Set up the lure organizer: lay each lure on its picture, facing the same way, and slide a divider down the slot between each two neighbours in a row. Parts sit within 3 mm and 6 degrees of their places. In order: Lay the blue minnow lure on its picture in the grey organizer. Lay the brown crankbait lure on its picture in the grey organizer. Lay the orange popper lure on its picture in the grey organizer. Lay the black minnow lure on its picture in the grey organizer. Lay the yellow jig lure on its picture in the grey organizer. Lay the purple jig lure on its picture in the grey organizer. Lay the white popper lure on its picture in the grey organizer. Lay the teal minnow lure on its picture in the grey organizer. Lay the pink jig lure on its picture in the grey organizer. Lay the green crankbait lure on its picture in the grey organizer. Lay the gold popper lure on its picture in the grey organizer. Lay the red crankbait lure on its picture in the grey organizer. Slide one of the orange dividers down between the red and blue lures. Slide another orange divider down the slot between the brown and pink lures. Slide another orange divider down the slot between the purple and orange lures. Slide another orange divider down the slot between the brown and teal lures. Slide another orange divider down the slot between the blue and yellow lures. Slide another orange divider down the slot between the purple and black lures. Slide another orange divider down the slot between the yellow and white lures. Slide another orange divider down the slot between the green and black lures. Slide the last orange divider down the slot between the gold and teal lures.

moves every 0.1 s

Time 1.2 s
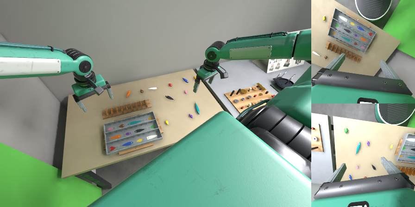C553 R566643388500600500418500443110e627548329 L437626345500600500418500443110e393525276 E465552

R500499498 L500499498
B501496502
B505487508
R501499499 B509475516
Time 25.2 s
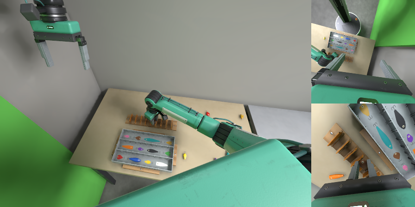C551 R496692365501600500439501421025e575636314 L430572345495596473400498510110e394496277 E481550

R452499455500468500500
R457499459500471500500
R462500464500475500500
R472505472499482501500
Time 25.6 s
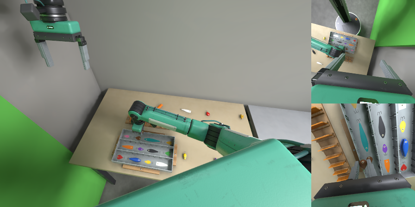C551 R478693348501600501476501403025e565638314 L430572345495596473400498510110e394496277 E481550

R482510482499488501500
R491515490500494500500
R497516496
R500515499500499500500
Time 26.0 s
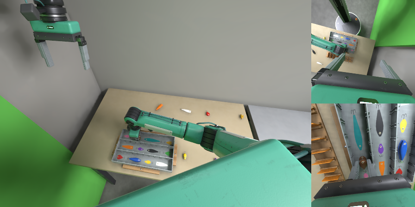C551 R474699345501600500484500401025e561639313 L430572345495596473400498510110e394496277 E481550

R501511499
R500507499
hold
R501500499
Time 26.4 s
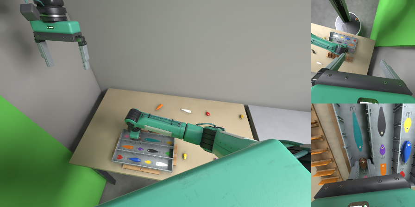C551 R474702345501600500484500401025e560640312 L430572345495596473400498510110e394496277 E481550

hold
hold
hold
hold
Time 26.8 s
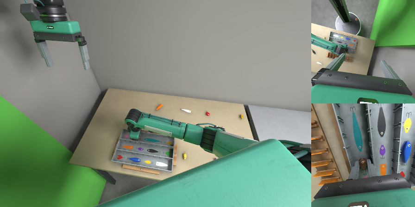C551 R474702345501600500484500401025e561640312 L430572345495596473400498510110e394496277 E481550

hold
R501499500
hold
hold
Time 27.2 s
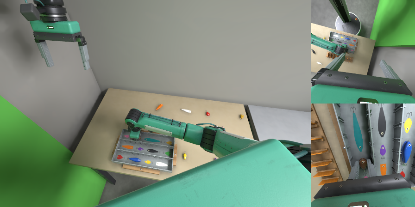C551 R475702345501600500484500401025e561640312 L430572345495596473400498510110e394496277 E481550

hold
hold
hold
hold
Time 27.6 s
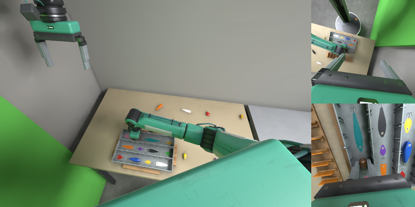C551 R475702345501600500484500401025e561640312 L430572345495596473400498510110e394496277 E481550

R500502499
R501503499500501501500
R501503499
R501501500500500500510
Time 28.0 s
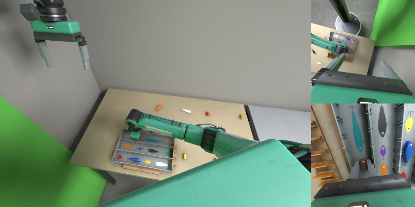C551 R475703345500600500484500401025e561640311 L430572345495596473400498510110e394496277 E481550

R500500499500500500506
R500500499
hold
R501498499
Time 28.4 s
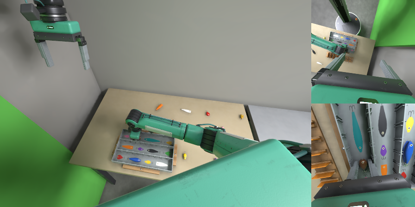C551 R475703345500600500483500401031e561640311 L430572345495596473400498510110e394496277 E481550

R501493499
R500487500
R500480501500499500500
R502477502500498500500
